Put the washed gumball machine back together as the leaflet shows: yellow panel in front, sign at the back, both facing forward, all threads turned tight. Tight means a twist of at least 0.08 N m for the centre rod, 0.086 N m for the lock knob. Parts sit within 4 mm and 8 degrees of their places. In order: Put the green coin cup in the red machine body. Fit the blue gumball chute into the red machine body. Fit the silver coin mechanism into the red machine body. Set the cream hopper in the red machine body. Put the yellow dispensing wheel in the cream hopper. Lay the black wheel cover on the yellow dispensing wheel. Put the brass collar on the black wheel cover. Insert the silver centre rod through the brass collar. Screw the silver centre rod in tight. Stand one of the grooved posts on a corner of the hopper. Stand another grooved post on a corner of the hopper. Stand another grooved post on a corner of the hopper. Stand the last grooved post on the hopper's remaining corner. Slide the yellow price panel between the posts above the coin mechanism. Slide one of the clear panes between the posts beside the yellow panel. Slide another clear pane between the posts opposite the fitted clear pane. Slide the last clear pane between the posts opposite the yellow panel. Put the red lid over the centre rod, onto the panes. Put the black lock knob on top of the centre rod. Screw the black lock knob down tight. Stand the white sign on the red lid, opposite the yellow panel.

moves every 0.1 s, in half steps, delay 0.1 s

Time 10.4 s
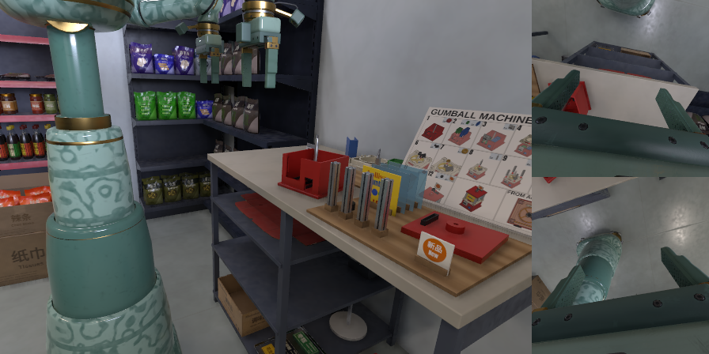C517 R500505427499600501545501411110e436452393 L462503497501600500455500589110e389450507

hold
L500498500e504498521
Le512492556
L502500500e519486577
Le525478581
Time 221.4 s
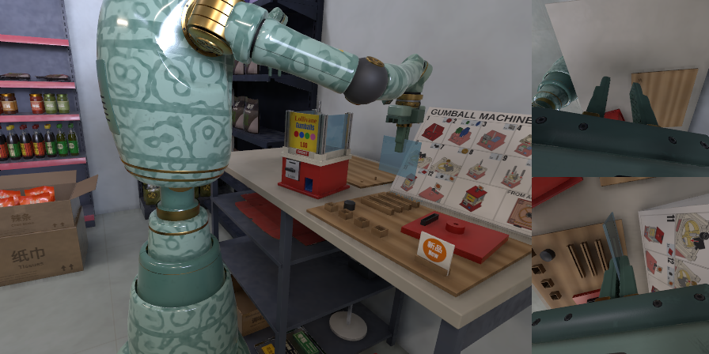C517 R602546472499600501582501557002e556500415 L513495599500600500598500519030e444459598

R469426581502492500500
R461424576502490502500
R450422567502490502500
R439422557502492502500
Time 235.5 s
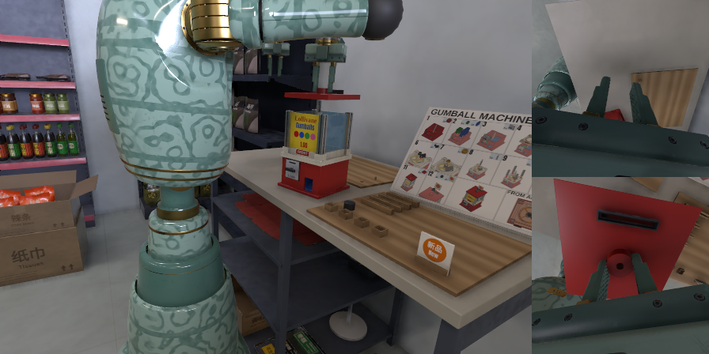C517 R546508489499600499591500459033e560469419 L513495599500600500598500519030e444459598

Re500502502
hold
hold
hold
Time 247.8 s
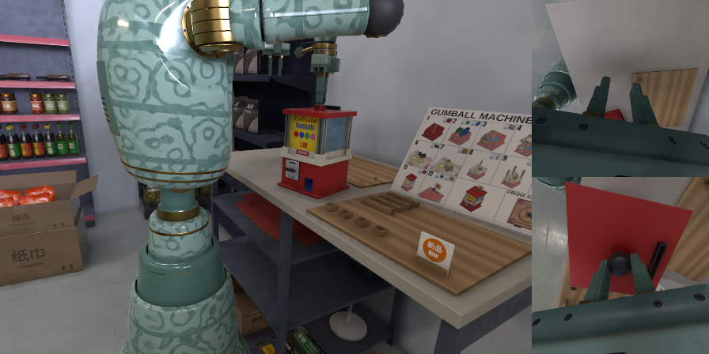C517 R546515490500600500548501588029e560467419 L513495599500600500598500519030e444460598

R498498502500610502500
R498498502500610502500
R498498502500612500500
R498498502498612500500
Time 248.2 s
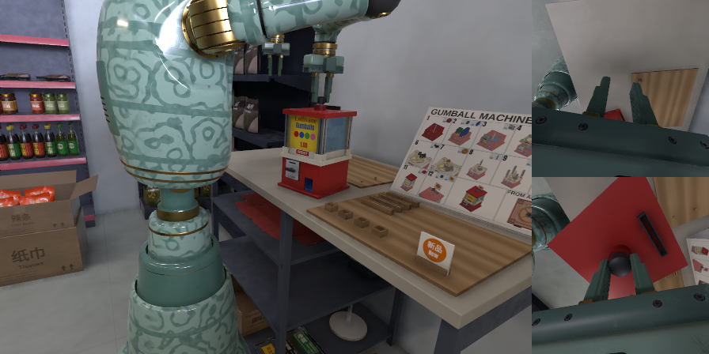C517 R546515489499600500597501525029e558458418 L513495598500600500598500519030e444460598

R498496504500612500500
R500496504500612500500e490464503
R500496504500612500500
R500496504500610500500
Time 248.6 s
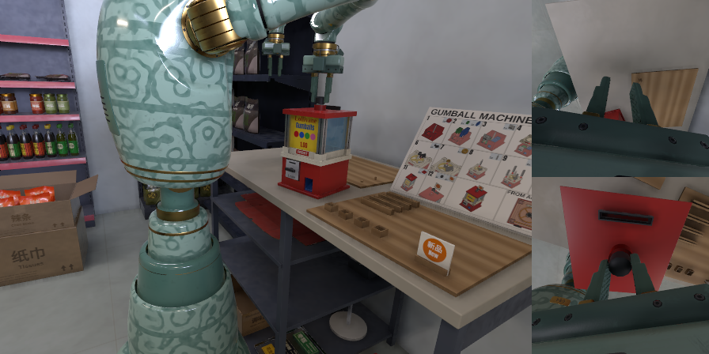C517 R546515489499600499584500445029e556450418 L513494598500600500598500519030e444459598

R500496502500612500500
R500496502500612500500
R500496502500612500500
R502496502500604500500
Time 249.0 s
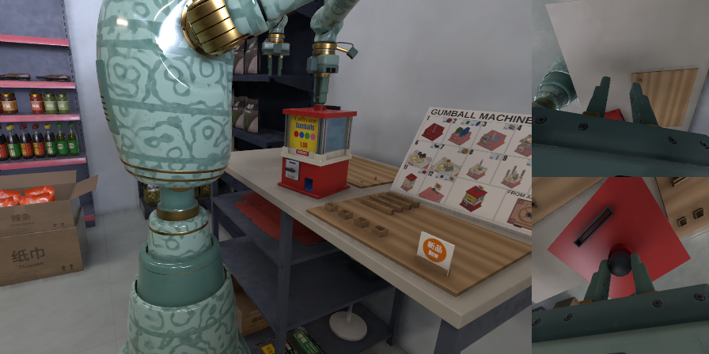C517 R546516490499600500517500401029e553441420 L513495599500600500598500519030e444459598

R502496502498566500500
hold
R502496500500504498500
hold
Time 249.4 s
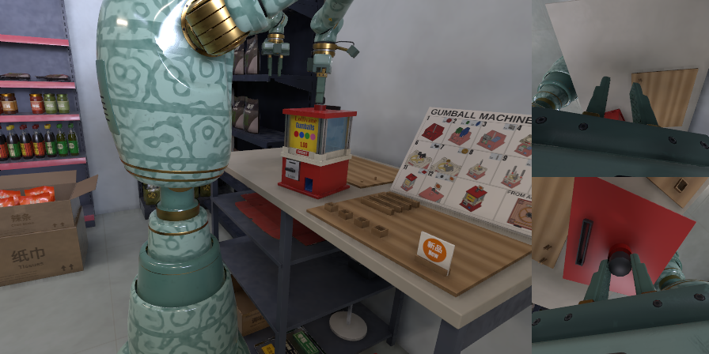C517 R546516490499600499477499403029e550436421 L513495599500600500598500519030e444459598

hold
R500500500500500500500
hold
hold
hold
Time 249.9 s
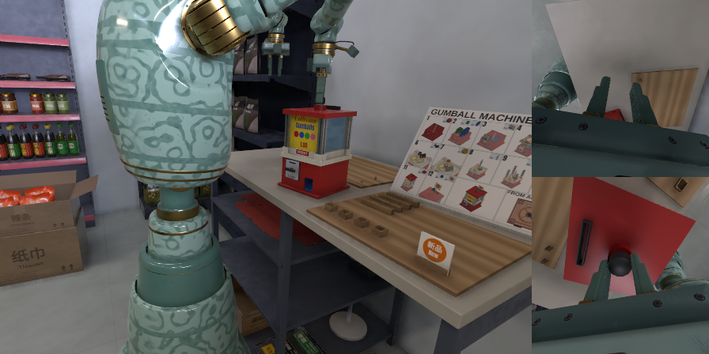C517 R546516490499600500476499403029e550436421 L513495599500600500598500519030e444459598

R500500500500500500500
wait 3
R500500500500492500510
R500498500500452500509
R500496500500410500500
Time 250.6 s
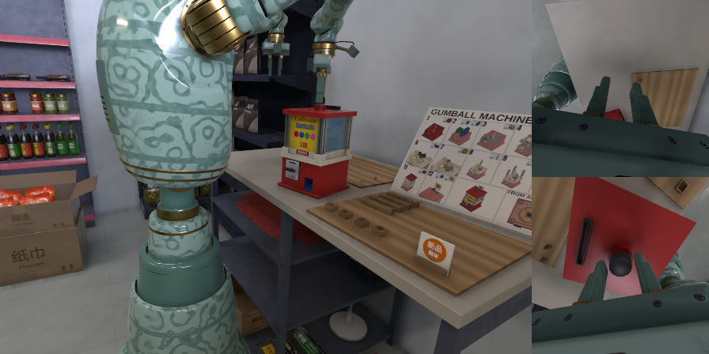C517 R546516490499600499482499402038e550436421 L513495599500600500598500519030e444459598

R500496500502392500500
R500498498502390500500
R500500498500388498500
R500500500500388498500
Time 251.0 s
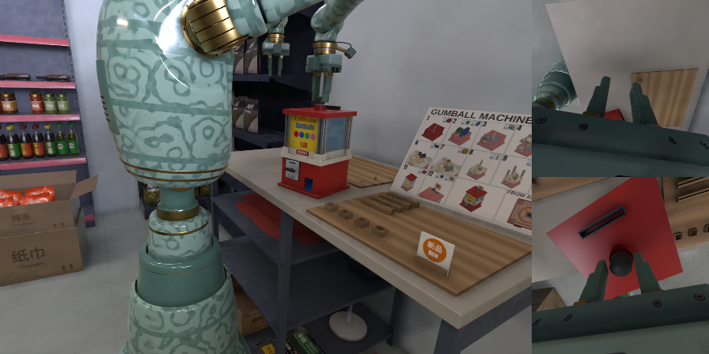C517 R546515490499600500557500418038e554444419 L513495599500600500598500519030e444459598

R498500500500390500500
R498500500500390500500
R500500498500390500500
R500500498500388500500
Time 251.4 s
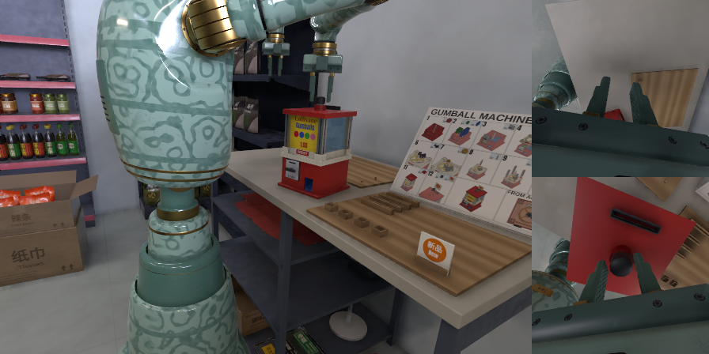C517 R546515490499600499599501485038e557452418 L513495599500600500598500519030e444459598

R500500500500388500500
R498500500500390500500
R498500500502390500500
R500500498502390500500
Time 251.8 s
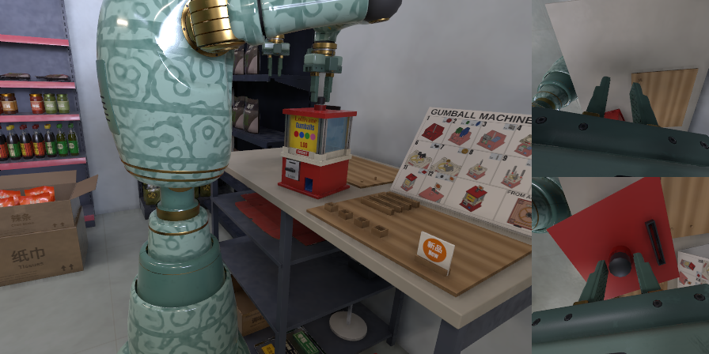C517 R546515490499600499578501563038e559460418 L513495599500600500598500519030e444459598

R500500498500390500500
R498500500500390500500e503542508
R498500500500390500500
R498500500500390500500
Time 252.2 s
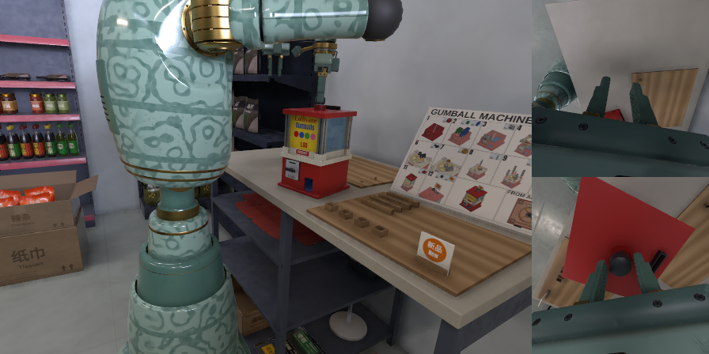C517 R546515490499600499507501600038e560469419 L513495599500600500598500519030e444459598

R500500500500390500500
R500500500502390500500e499546510
R498500498502388500500
R498500498500388500500e497528508
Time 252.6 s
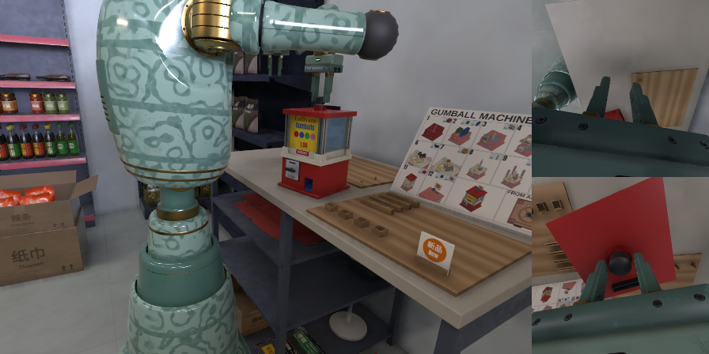C517 R546515490499600500432499574038e560478421 L513495599500600500598500519030e444459598

R500500500500390500500e500508504
R500500500500390500500e500498500
R500500500502390500500e500500500
R498498500502396500500e500502500
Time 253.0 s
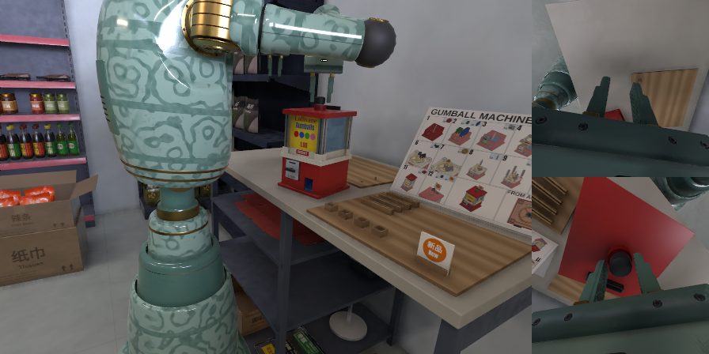C517 R546515490499600499400499501038e560481422 L513495599500600500598500519030e444459598

R498500498500434500500
R500498500500476500500
hold
hold
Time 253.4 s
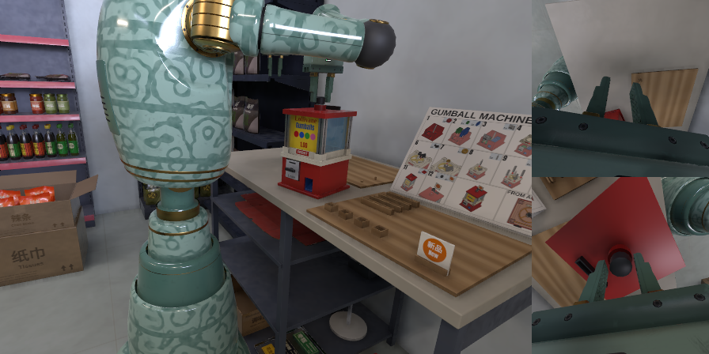C517 R546515490499600499408499462038e560482422 L513495599500600500598500519030e444459598

R498500498500546500488
R498500498500590500500
R498498498500608500500
R500498500500610500500
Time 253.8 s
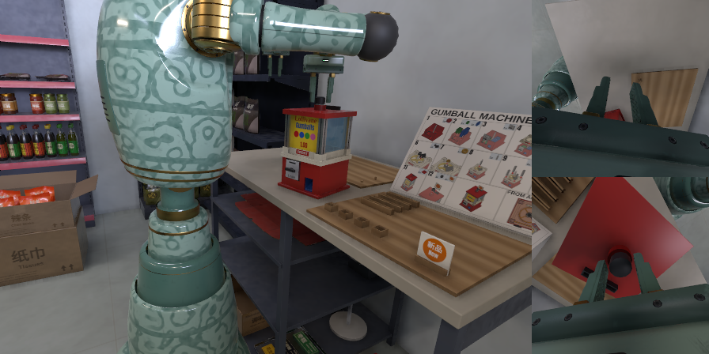C517 R546515490499600500400499503038e560478421 L513495599500600500598500519030e444459598

R500498500500610500500
R500498500498610500500
R500498500498610500500
R500498500500610500500
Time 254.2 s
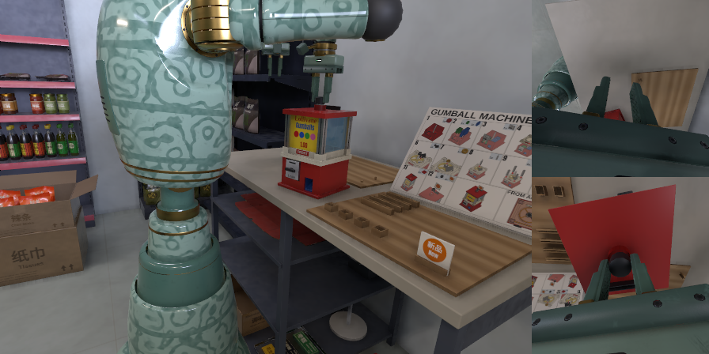C517 R546515490499600499434500575029e560469419 L513495599500600500598500519030e444459598

R500498500500610498500
R500498500498610498500
R500498500498610500500
R500498500498610500500
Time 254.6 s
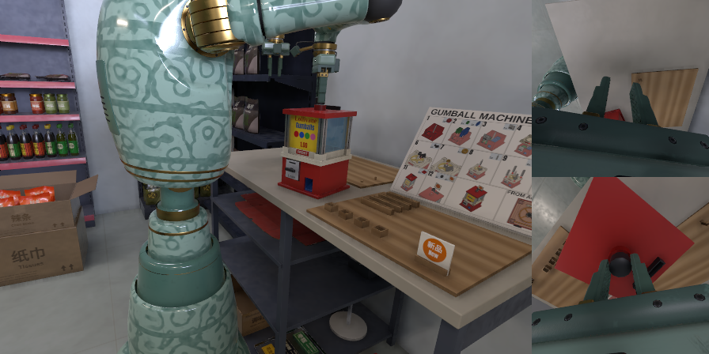C517 R546515490499600500509500600029e559460418 L513495599500600500598500519030e444459598

R498498500498610500500
R498496500498610500500
R498496500500610500500
R498496500500610500500
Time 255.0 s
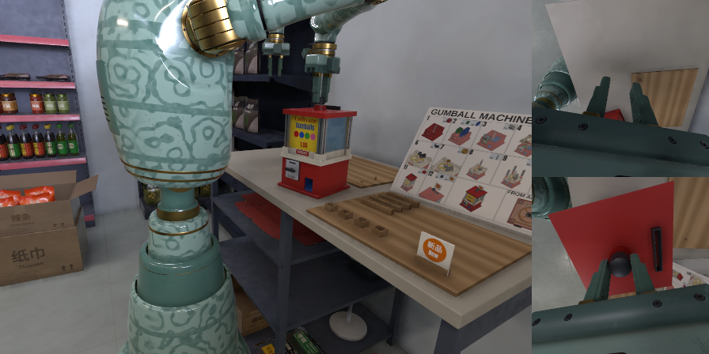C517 R546516490500600499579501561029e557452418 L513495599500600500598500519030e444459598

R498496500500608500500
R498496502500610502500
R498496502500610502500
R498496502500610500500
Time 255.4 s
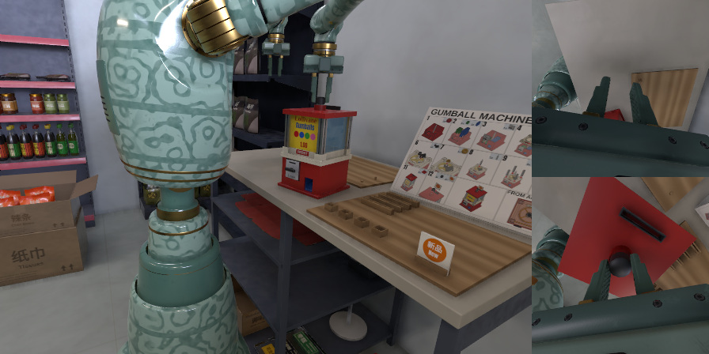C517 R546516490499600500599501485029e554444419 L513495599500600500598500519030e444459598

R498496502500610500500
R498496502498610502500
R498496502498610502500e485472510
R498496502500610500500e492486503
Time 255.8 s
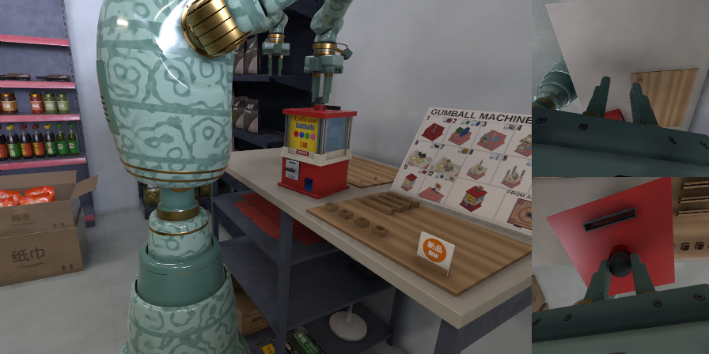C517 R546516490499600499557500418029e550435422 L513495598500600500598500519030e444459598

R498496502500610498500e498496500
R498496502500602500500e496494502
R498496502500564500500
R498496502500524500500
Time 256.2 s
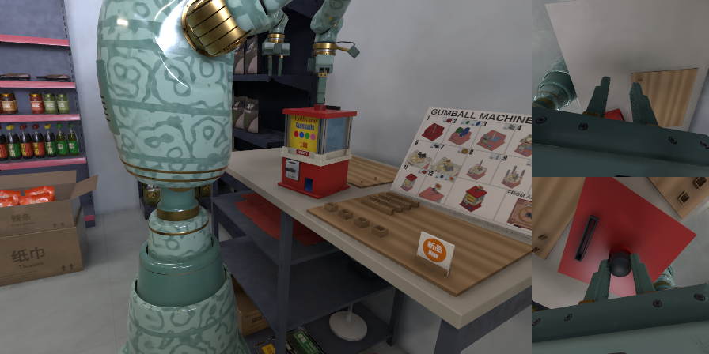C517 R546516490499600500485500401029e548433422 L513495598500600500598500519030e444459598

hold
hold
R498500500500500500500
hold
hold
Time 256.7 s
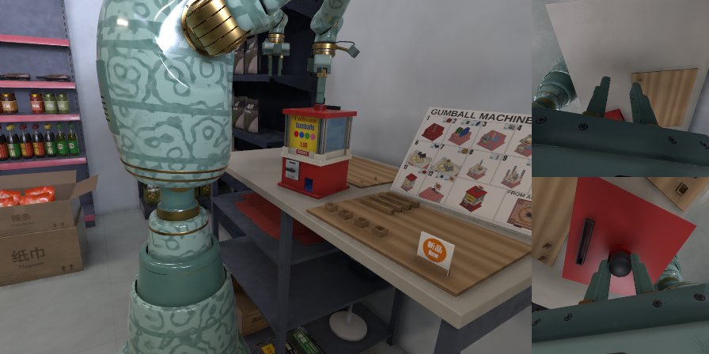C517 R546516490499600500480500402029e548432422 L513495599500600500598500519030e444459598

hold
R500500500500500500500
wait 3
R498498500500452500510
R498496502500408500509
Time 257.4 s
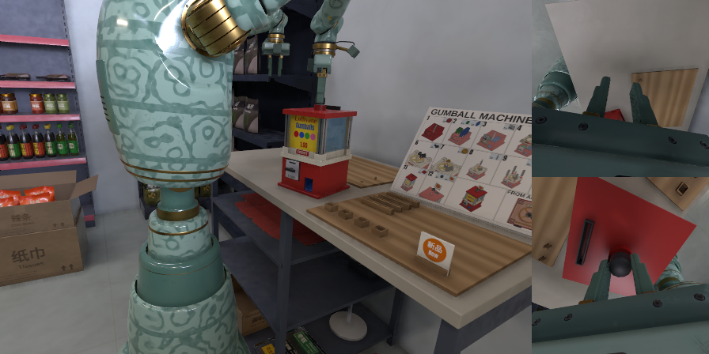C517 R546516490499600500483500401029e548432422 L513495599500600500598500519030e444459598

R498496502500390500500
R500498500500392500500
R500500498500392500500
R500500498502390500500
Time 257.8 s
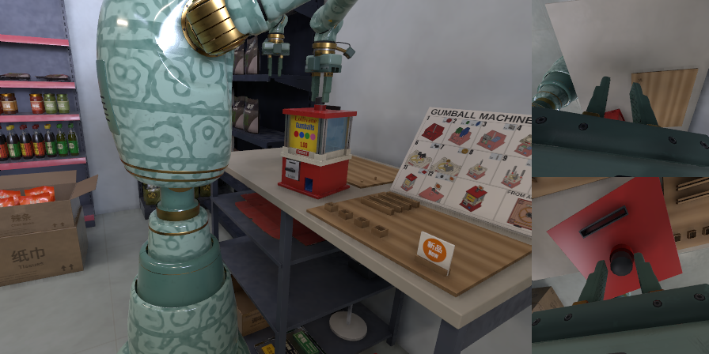C517 R546515490499600499558500419039e552440420 L513495599500600500598500519030e444459598

R500500498500390500500
R498500500500392500500
R498500500500392500500
R500500500500392500500
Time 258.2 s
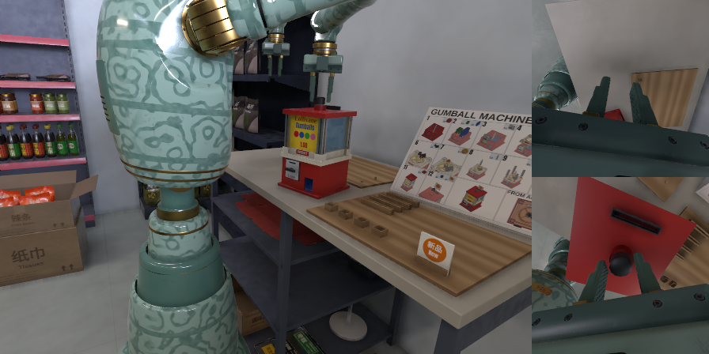C517 R546515490499600499599501487038e556449419 L513495599500600500598500519030e444459598

R500500498502392500500
R500500498502392500500
R498500498500392500500
R498500500500392500500
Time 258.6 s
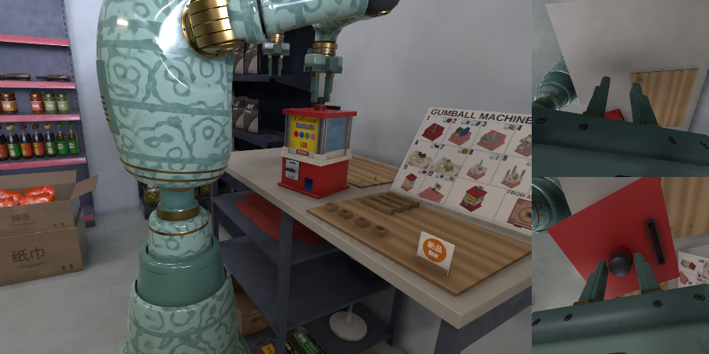C517 R546515490499600500579501562038e558458418 L513495599500600500598500519030e444459598

R498500500500390500500
R500500500502392500500
R500500500502392500500
R500500500500392498500
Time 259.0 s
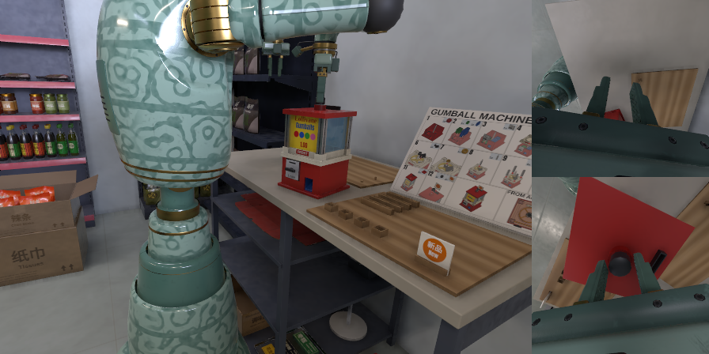C517 R546515490499600499510501600038e560466418 L513495599500600500598500519030e444459598

R498500500500392498500
R498500500500390500500
R498500498500392502500e499546508
R500500498500392500500
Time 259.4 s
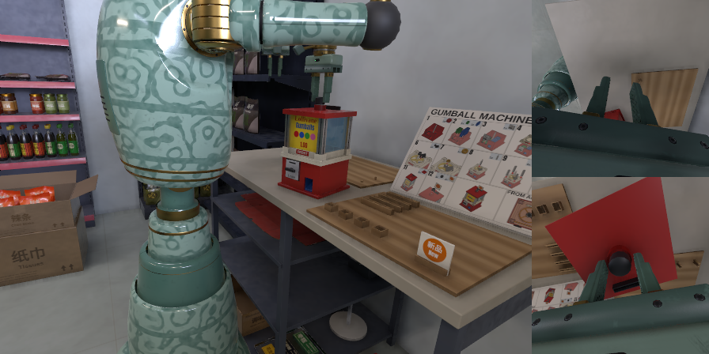C517 R546515490499600499435500576038e560473420 L513495599500600500598500519030e444459598

R500500500502392500500
R498500500502392500500e499526506
R498500500500392500500e500508502
R498498500500398500500e500494500
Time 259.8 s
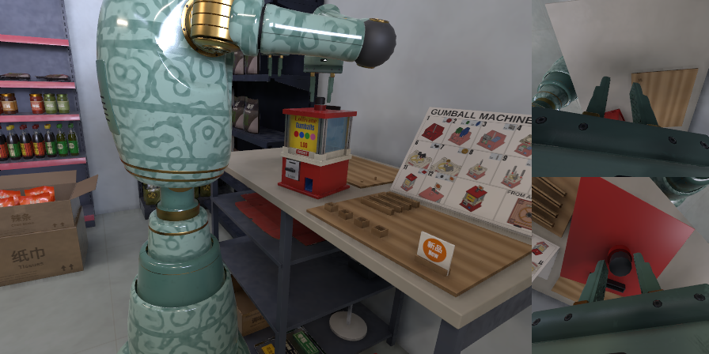C517 R546515490499600500400499506038e560481421 L513495599500600500598500519030e444459598

R500498500500436500500
R500500498500476500500
hold
hold
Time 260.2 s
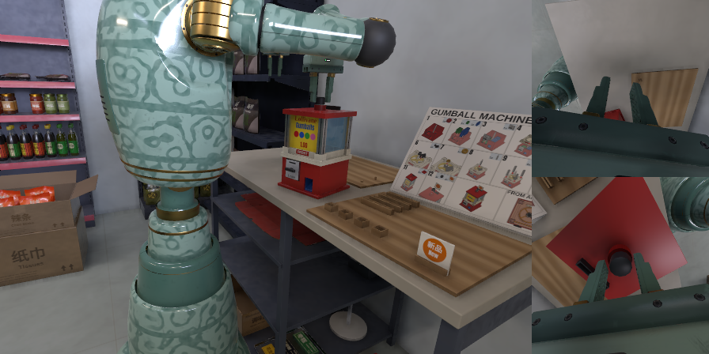C517 R546515490499600499406499467038e560481422 L513495599500600500598500519030e444459598

R498498500500546500488
R498498500500592500500
R498498498500610500500
R500498500500610500500
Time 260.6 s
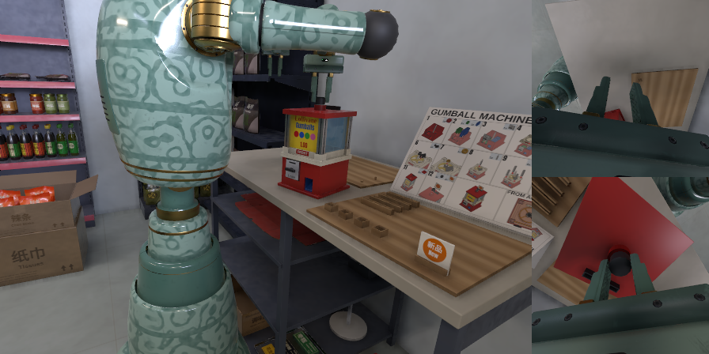C517 R546515490499600500400499509029e560478421 L513495599500600500598500519030e444459598

R500498500500608500500
R500498500498608500500
R498498500498610500500
R498498500498610498500
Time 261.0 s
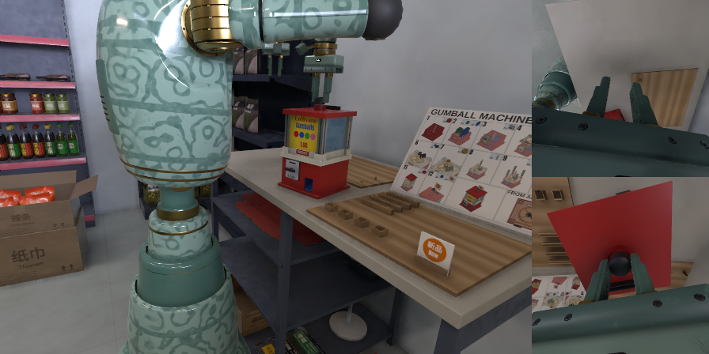C517 R546515490499600499438500578029e560469419 L513495599500600500598500519030e444459598

R500498500500608498500
R498498500500608500500
R498498500498610500500
R498498500498610500500
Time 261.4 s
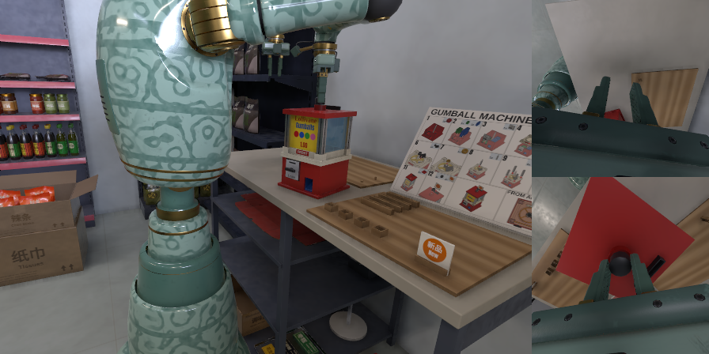C517 R546515490499600500513500599029e559460418 L513495599500600500598500519030e444459598

R498498500498608500500
R498498500500608500500
R498498502500610500500
R498496502498610500500
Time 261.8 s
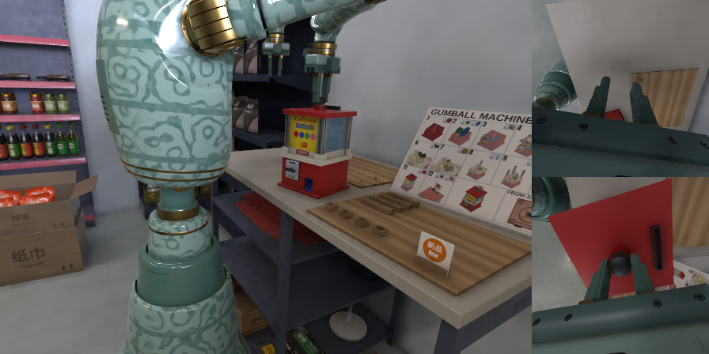C517 R546515490500600500581500559029e557452418 L513495599500600500598500519030e444459598

R498496502498608502500
R498496502500608500500
R498496502500610500500
R498496502500610500500
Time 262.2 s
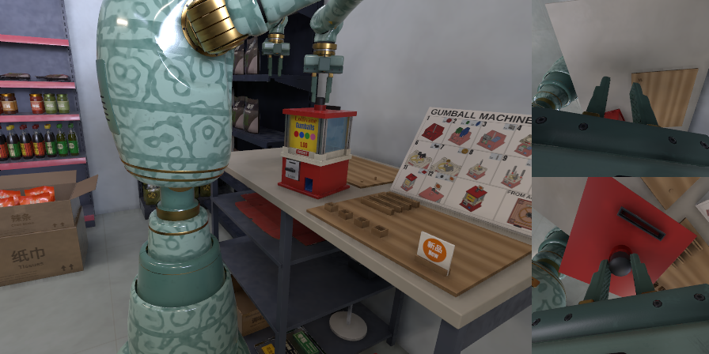C517 R546516490500600499598500482029e554443419 L513495599500600500598500519030e444459598

R498496502500608500500
R498496502500608500500
R500496502500610500500e483472510
R500496502500610500500e494490503
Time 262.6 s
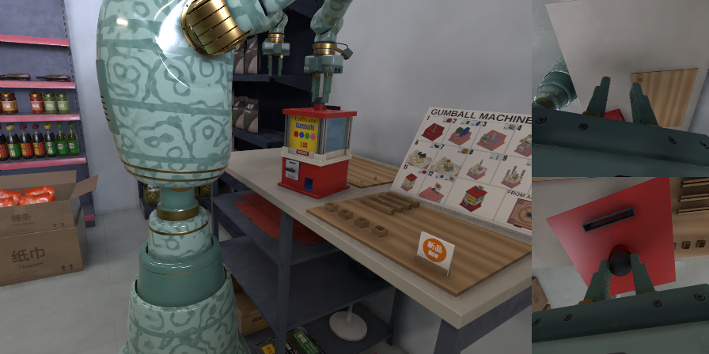C517 R546516490499600500555500416029e550435422 L513495599500600500598500519030e444459598

R500496502500608500500e498498502
R500496502498602500500e500500500
R500496502498564500500
R500496502500524500500
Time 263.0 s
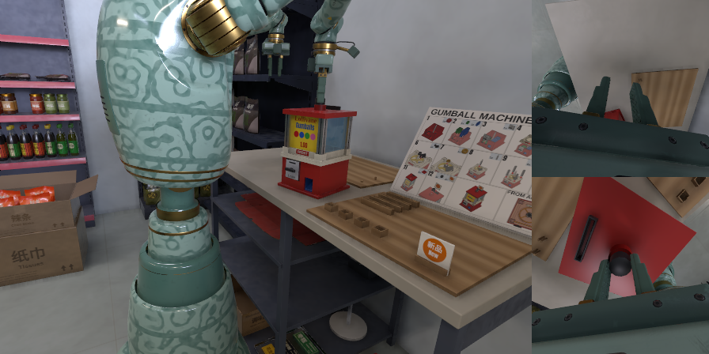C517 R546516490499600499483499401029e549434422 L513495599500600500598500519030e444459598

hold
hold
R500496502500454500509
R500496500502408500500
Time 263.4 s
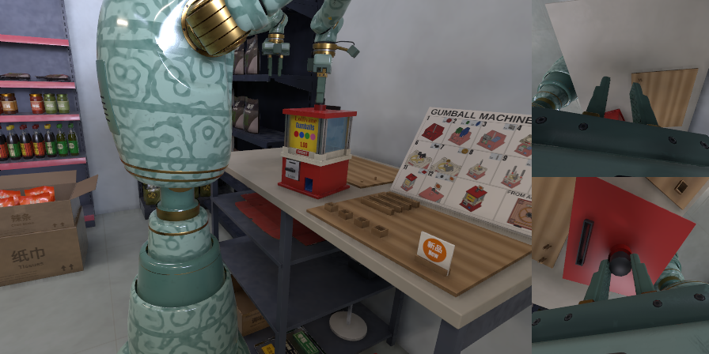C517 R546516490499600499481499402029e548433422 L513495599500600500598500519030e444459598

R500498500502388500500
R500500498500390498500
R498500498500390498500
R498500498500390500500
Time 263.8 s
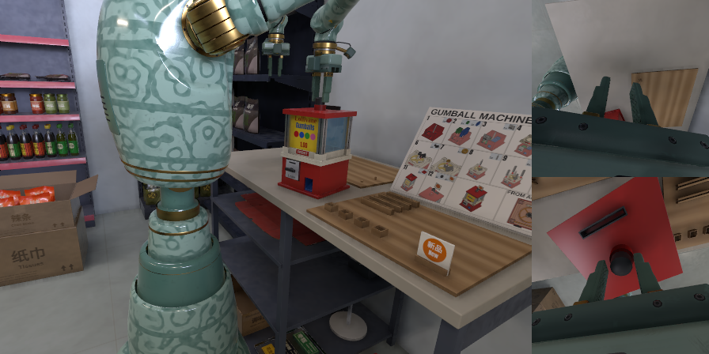C517 R546515490500600500558500418038e553441420 L513495599500600500598500519030e444459598

R498500500500390500500
R500500500500392500500
R500500500500392500500
R500500498500390500500
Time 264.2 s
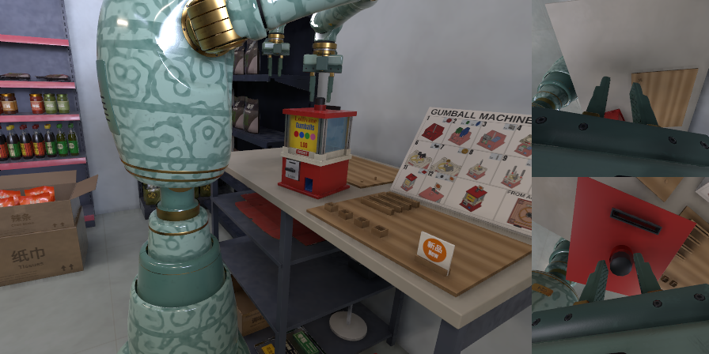C517 R546515490499600499599501485038e556450418 L513495599500600500598500519030e444459598

R500500498500390500500
R500500500500392500500
R498500500502390500500
R498500500502390500500
